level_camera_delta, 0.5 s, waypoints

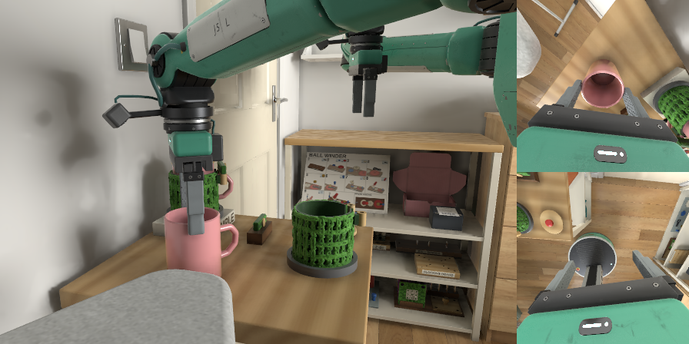R 228 48 871, 1 100 1, 5 -1 100, 110. L -95 175 530, 0 100 0, -28 0 96, 79. Camera 1070, 0 21 98, 100 1 0

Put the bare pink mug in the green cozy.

R500500500 L505477501500503500488
